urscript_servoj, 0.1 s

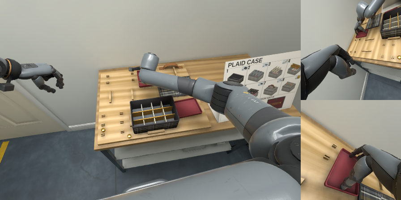R joints 50 29 -64 66 24 -57 70, 714 -126 37, 0 -1 -100, 98 -17 0, 62, tips 16 -10 123, 28 94 126, 6 44 75, -13 40 67. L joints 66 92 -75 115 104 -37 -16, 563 273 214, 2 -1 -100, -68 74 -2, 12, tips 17 -32 124, 25 -61 125, 6 -61 125, -13 -40 67. Torso joints 707. Base. Head -13 55. Camera 121 -16 651, 56 -13 -82, -22 -98 0
servoj([0.8749, 0.5066, -1.1182, 1.1593, 0.4244, -0.9959, 1.2209]) # right
rq_move(90) # right
set_thumb([0.016, -0.010, 0.123]) # right
set_index([0.028, 0.094, 0.126]) # right
set_middle([0.006, 0.044, 0.075]) # right
set_ring([-0.013, 0.040, 0.067]) # right
servoj([1.1490, 1.6008, -1.3130, 2.0037, 1.8178, -0.6429, -0.2788]) # left
rq_move(222) # left
set_thumb([0.017, -0.032, 0.124]) # left
set_index([0.025, -0.061, 0.125]) # left
set_middle([0.006, -0.061, 0.125]) # left
set_ring([-0.013, -0.040, 0.067]) # left
set_torso([0.707])
set_base([0.000, 0.000, 0.0000])
set_head([-0.2221, 0.9602])

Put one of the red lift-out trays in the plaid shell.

rq_move(49) # right
set_thumb([0.014, -0.022, 0.118]) # right
set_index([0.029, 0.105, 0.124]) # right
set_index([0.024, -0.061, 0.124]) # left
set_ring([-0.013, -0.040, 0.066]) # left
set_base([0.000, 0.000, -0.0004])
set_head([-0.2208, 0.9601])
